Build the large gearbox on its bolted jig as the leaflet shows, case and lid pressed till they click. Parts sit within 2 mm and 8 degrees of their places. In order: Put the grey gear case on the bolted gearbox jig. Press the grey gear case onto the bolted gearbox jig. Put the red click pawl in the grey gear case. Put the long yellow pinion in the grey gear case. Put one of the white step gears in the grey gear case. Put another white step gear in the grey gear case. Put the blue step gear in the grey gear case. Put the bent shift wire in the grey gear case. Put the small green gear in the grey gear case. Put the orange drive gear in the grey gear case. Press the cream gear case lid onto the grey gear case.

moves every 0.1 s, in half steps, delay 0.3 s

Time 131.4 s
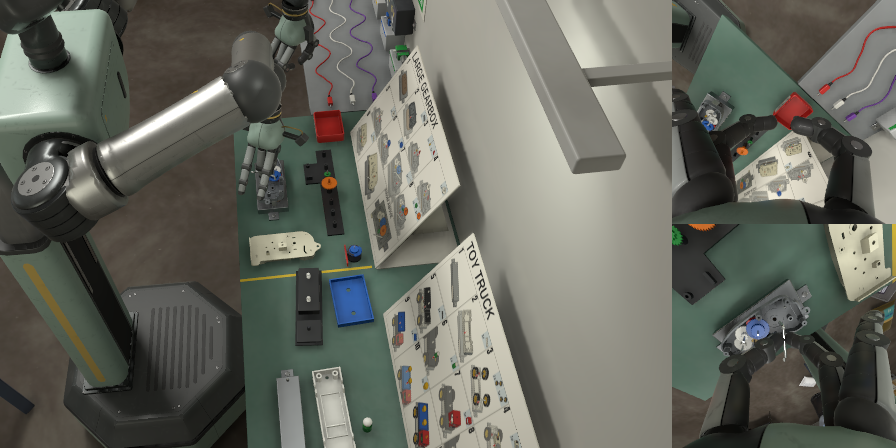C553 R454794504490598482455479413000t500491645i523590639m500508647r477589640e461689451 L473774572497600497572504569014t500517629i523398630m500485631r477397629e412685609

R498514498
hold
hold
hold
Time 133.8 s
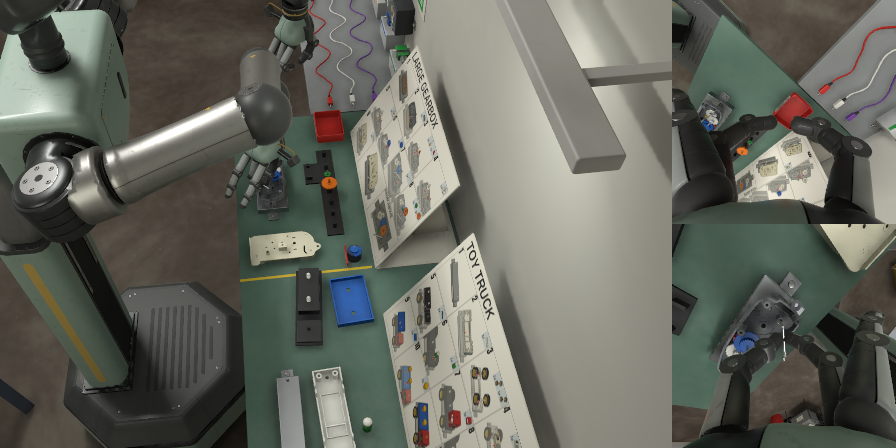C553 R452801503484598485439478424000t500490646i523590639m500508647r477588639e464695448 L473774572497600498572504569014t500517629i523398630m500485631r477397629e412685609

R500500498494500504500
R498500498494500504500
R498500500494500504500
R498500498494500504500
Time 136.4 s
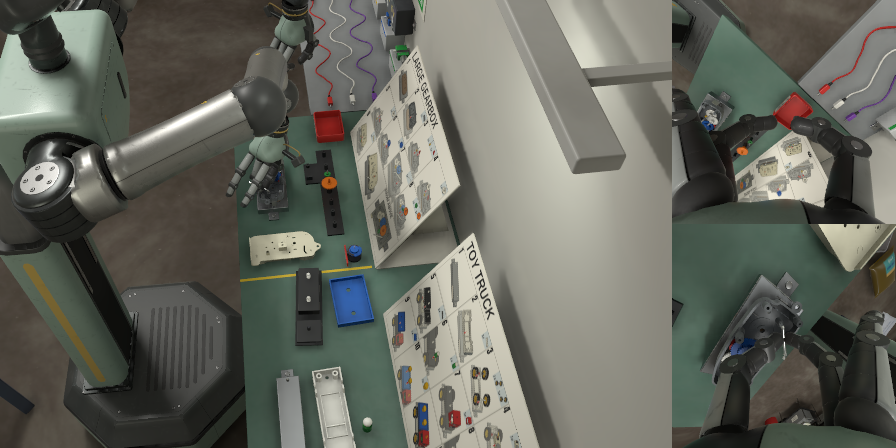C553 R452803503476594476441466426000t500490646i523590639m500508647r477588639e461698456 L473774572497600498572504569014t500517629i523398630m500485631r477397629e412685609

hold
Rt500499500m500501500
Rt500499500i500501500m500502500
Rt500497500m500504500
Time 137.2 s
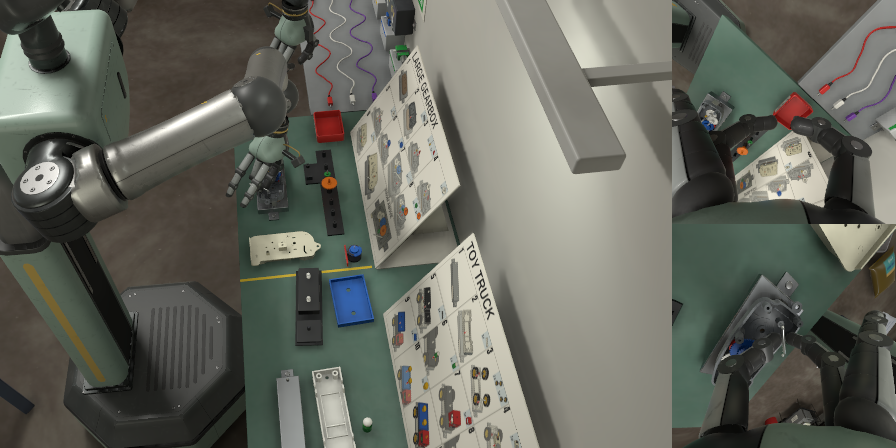C553 R452803503476594476441466426007t500487646i523590639m500511647r477589639e461698455 L473774572497600498572504569014t500517629i523398630m500485631r477397629e412685609

R500494500t500496500i500510492m500501500r500506495
R498490498502498498500m500501500r500504497
R498492496504498494500t500496500i500506495
R498494496506500492500t500499500
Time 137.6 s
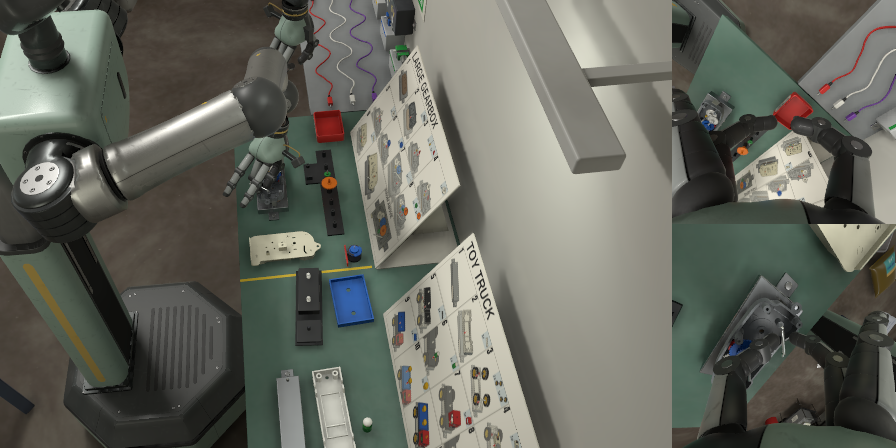C553 R452803503477594476441467426011t500485645i523597634m500514647r477600631e461698455 L473774572497600498572504569014t500517629i523398630m500485631r477397629e412685609

R498494496508500490500t500501500 L498498496
R498494494510500490500
R498494496510500490500
R498494496510500490500
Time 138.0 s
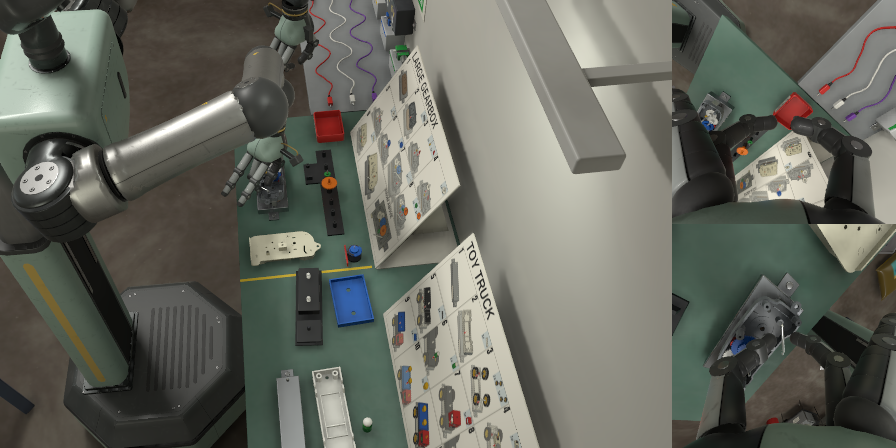C553 R452802503482596480440473425015t500482645i523602630m500515647r477603629e463696452 L473774572497600497572504569014t500517629i523398630m500485631r477397629e412685609

R498494496508500492500
R498494496506500492500
R498496498504500496500
hold
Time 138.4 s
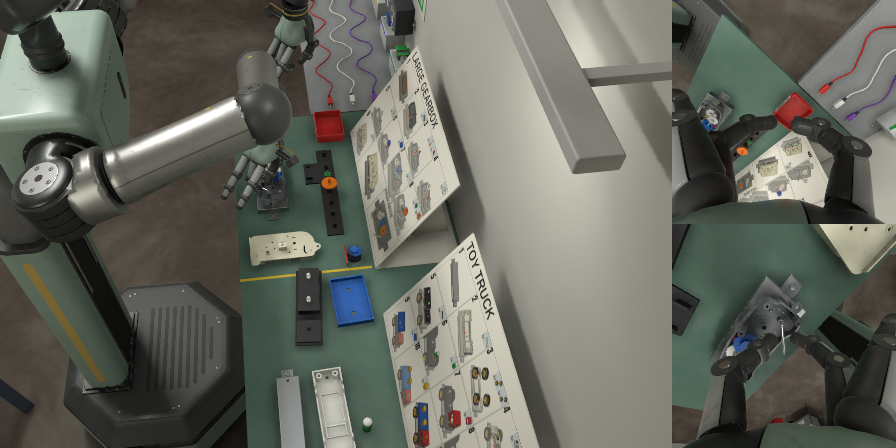C553 R453801503489598486439482423014t500483645i523602629m500515647r477603629e464694447 L473774572497600497572504569014t500517629i523398630m500485631r477397629e412685609

hold
hold
hold
R498498496500496498500
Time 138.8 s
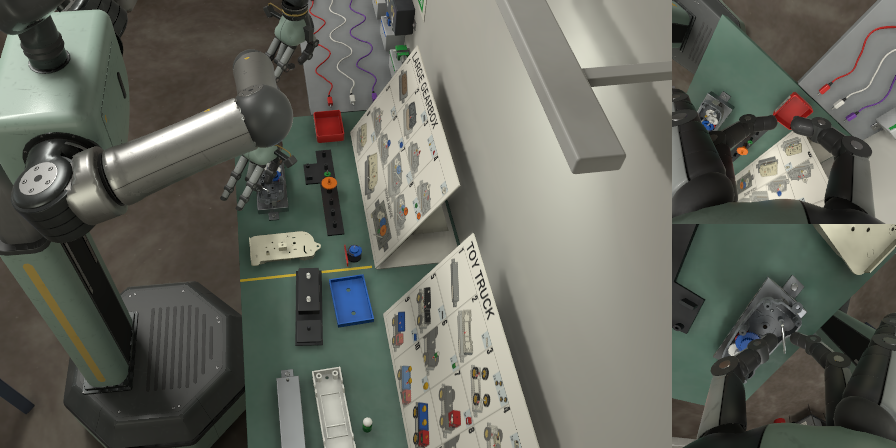C553 R453801503491599488438485423013t500483645i523602629m500515647r477603629e464694446 L473774572497600497572504569014t500517629i523398630m500485631r477397629e412685609

R500498494500494498500t500501500m500498500
Rt500504500m500495500
R500498498m500495500
Rt500504500m500495500
Rt500504500m500495500
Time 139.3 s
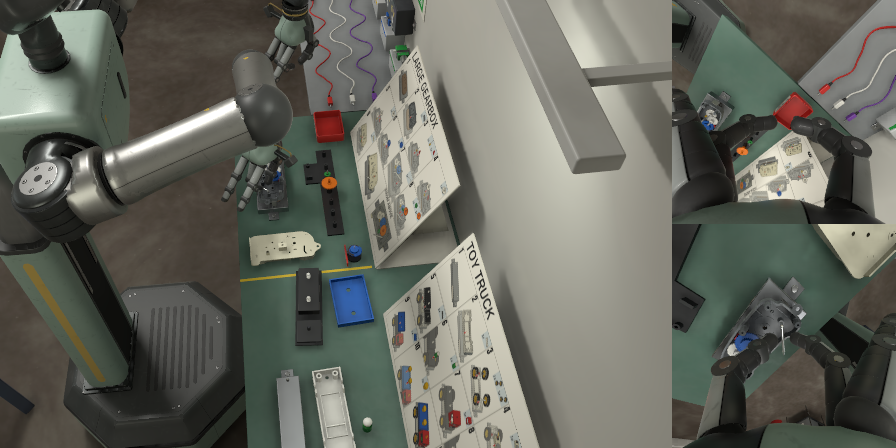C553 R453801502492599488440485421011t500484645i523602629m500513647r477603629e464694446 L473774572497600498572504569014t500517629i523398630m500485631r477397629e412685609

Rt500504500m500495500
Rt500504501m500495500
Rt500504501
Rt500505500
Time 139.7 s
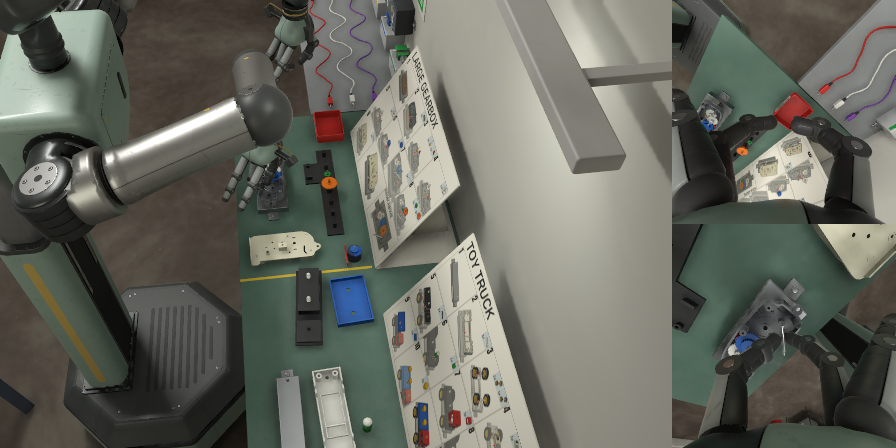C553 R453800502492599488440485421002t500488645i523602629m500508647r477603629e464694446 L473774572497600498572504569014t500517629i523398630m500485631r477397629e412685609

R498502498t500504498i500499501m500493497r500499501
R498506496i500497502m500493497r500497503
R500508496i500497503m500494497
R500506498t500504498i500497502m500493497r500497503
R498504498i500495504r500497503
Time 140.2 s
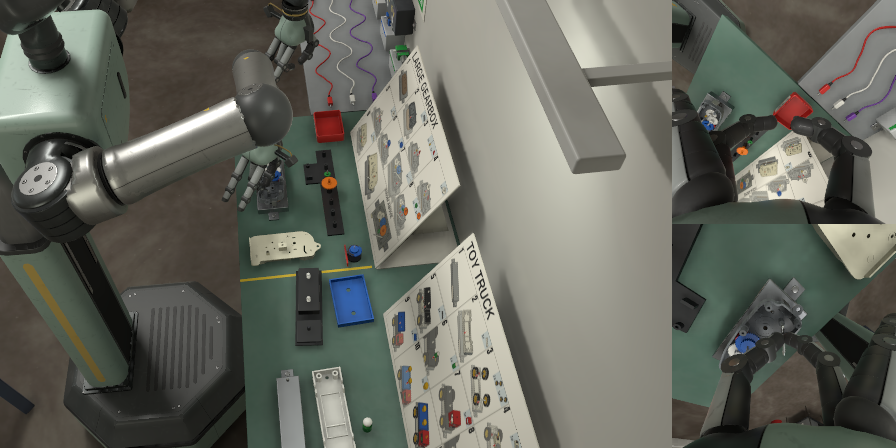C553 R453801502492599488440485421000t500492645i523602630m500506647r477602630e464694446 L473774572497600498572504569014t500517629i523398630m500485631r477397629e412685609

Ri500495504m500492497
R498496498500502500500i500494504m500494498r500497502
R498492498500504500500t500503499m500494498
R496488500500504500500i500497502m500495498r500498501
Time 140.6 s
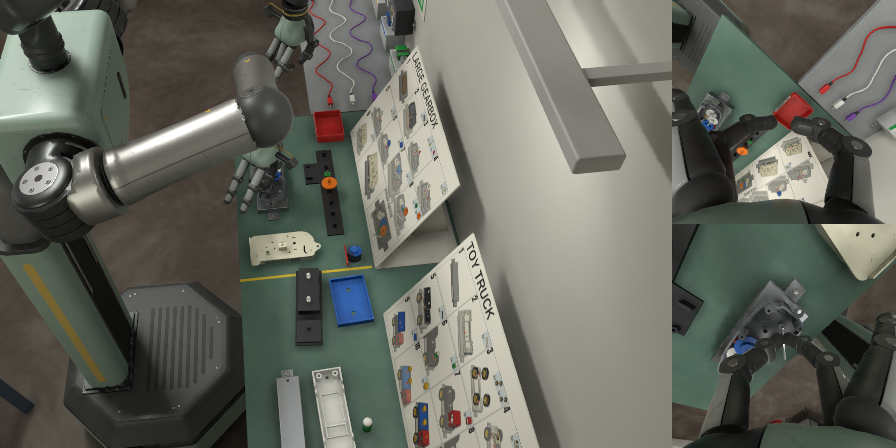C553 R453802502492599488440485421000t500491645i523597634m500505647r477598633e464695446 L473774572497600498572504569014t500517629i523398630m500485631r477397629e412685609

R494486502i500499501r500497502
R496490502500502500500t500501499i500502499m500498498r500501500
Rt500496500i500507495m500505499r500505496
R498498498t500493500i500510492m500509499r500508494
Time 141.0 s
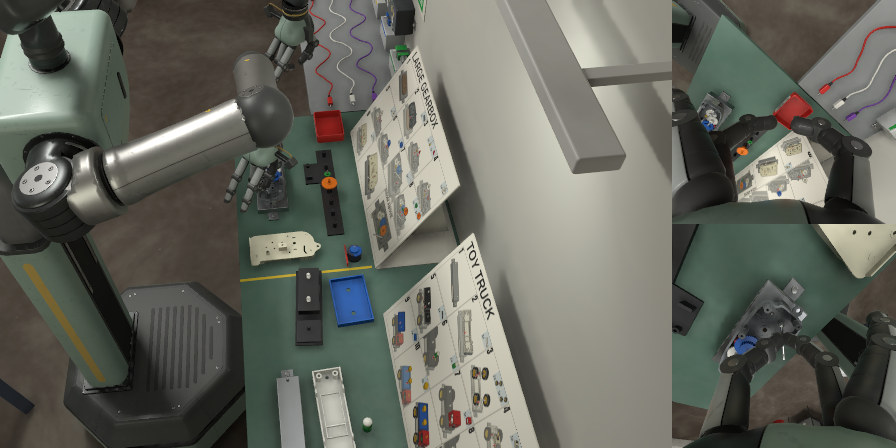C553 R453801502491599488438485423000t500492645i523592637m500505647r477595635e464694446 L473774572497600498572504569014t500517629i523398630m500485631r477397629e412685609

Rt500493500
hold
hold
Ri500501499r500501499
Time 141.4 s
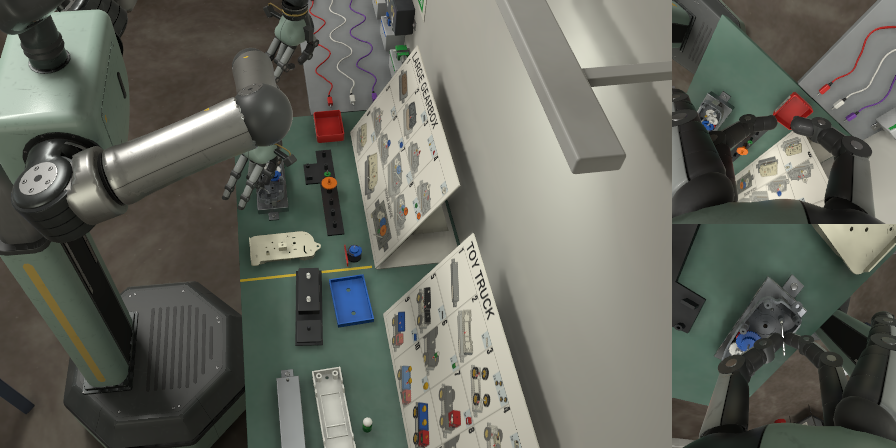C553 R452800503491599488438485423005t500488645i523599632m500510646r477600631e464694446 L473774572497600497572504569014t500517629i523398630m500485631r477397629e412685609

hold
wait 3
R498486496 L500502488500500498500
R498472494t500498500m500502500 L505506474498500498500
R501454480502494498500t500495500m500506500 L511512454496500498500
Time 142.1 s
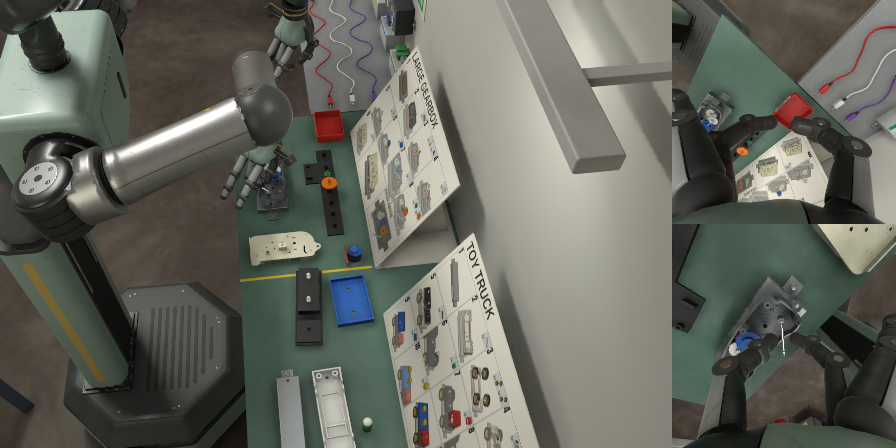C553 R452800503491599488438485423012t500484645i523602629m500514646r477603629e464694446 L473774572497600498572504569014t500517629i523398630m500485631r477397629e412685609

R507442462502484498500t500495500 L518518435494500496500
R516448434504474498500t500496500 L522522419494500494500
R520460411504466498500e502454414 L526526411492498494500e549506467
R521468401504464498500e497458406 L527528407492498494500e551506465
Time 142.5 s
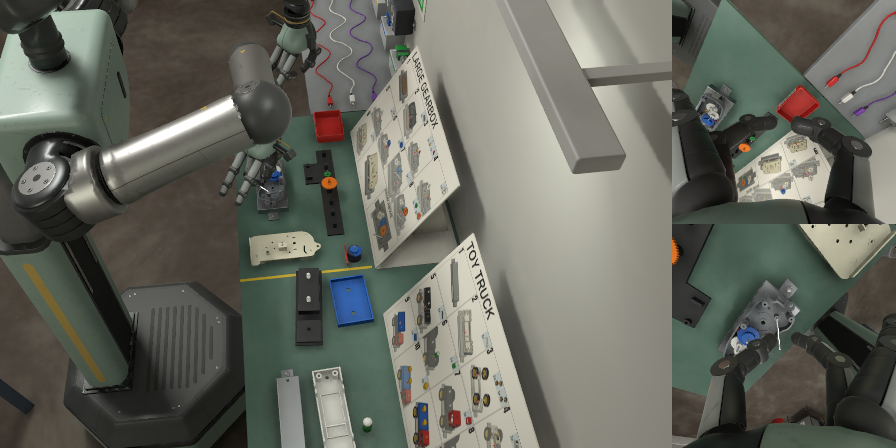C553 R453791499493599488442486420020t500481645i523602629m500518646r477603629e464687440 L475777563499600495572505569014t500517629i523398630m500485631r477397629e417686606

R523470401504464500500e491464400 L527528407492500492500e551512463
R523470401504462500500 L525528407492500492500e551516461
R521470403504462498500 L525528409490500494500e549520461
R523468399504462498500 L525528409490500494500e549520457
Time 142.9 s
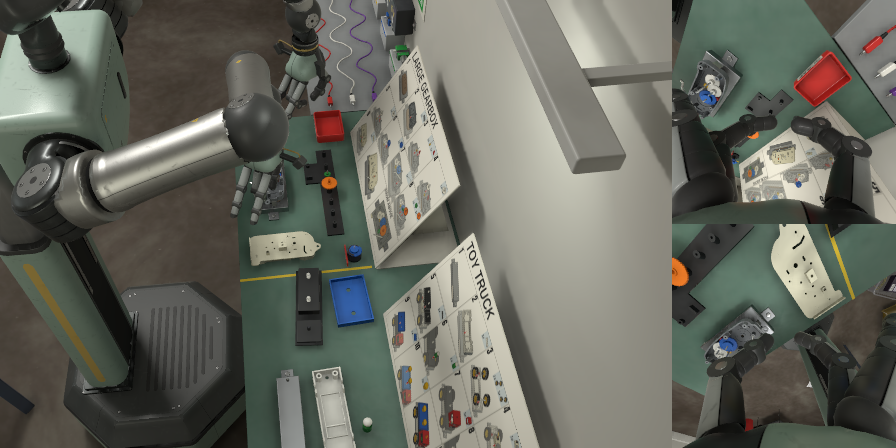C553 R458784481497599490462490408023t500479645i523602629m500520646r477603629e464680425 L481782545502599490572505570014t500517629i523398630m500485631r477397629e425686601

R523470403504464500500 L524530413492500494500
R521472407504466500500 L520540425494500494500
R518476419504470500500 L514550444494500494500
R512482444502478500500 L507554472
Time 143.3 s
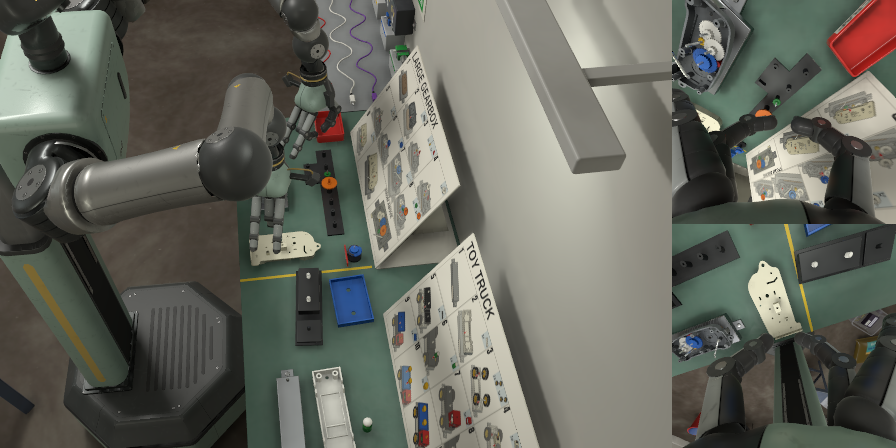C553 R464777458500600494493494400024t500479645i523602629m500520646r477603629e457673395 L488790523507598483572507569014t500517629i523399630m500485631r477397629e438691589

R505488468500486500500 L502556494
R502494488 L498544504
R500496498498498500500 L498530502
R498498500 L498512500
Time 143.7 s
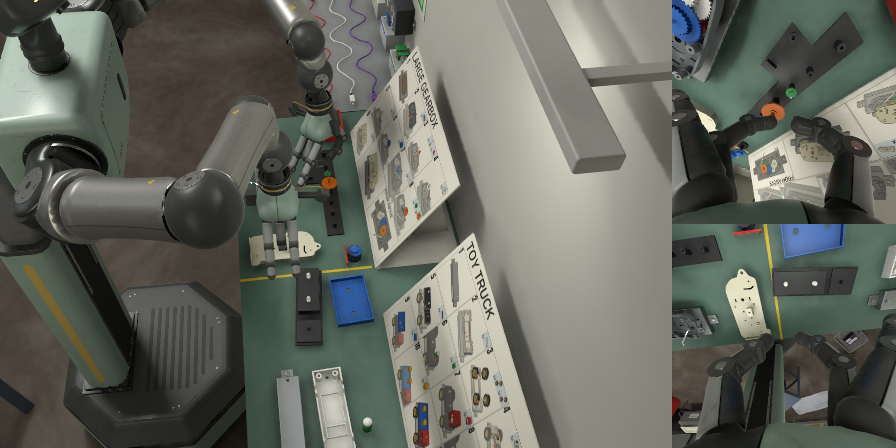C553 R468774445501600497510497401024t500479645i523602629m500520646r477603629e451672381 L490802515509598481572507569014t500517629i523399630m500485631r477397629e444699585

R498500500500500500500
hold
L498498500
R498498500
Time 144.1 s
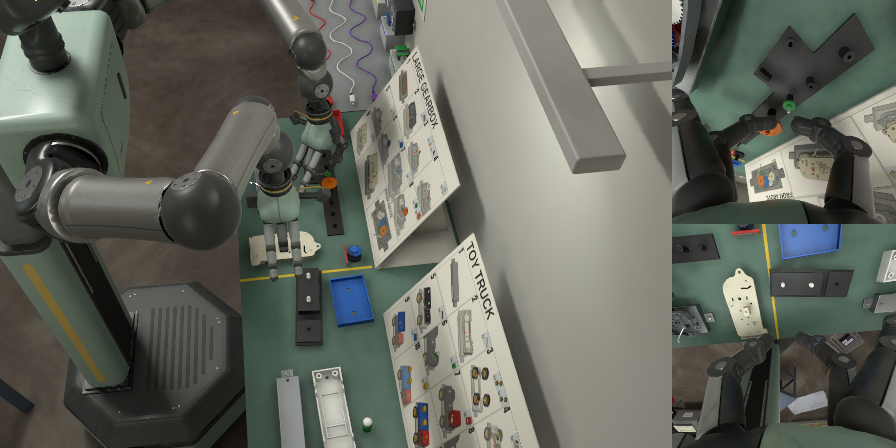C553 R468773444501600497511497401024t500479645i523602629m500520646r477603629e451672381 L490806516509598480572507569014t500517629i523399630m500485631r477397629e445701584

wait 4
R498498502 L498500502
hold
hold
hold
L498506502
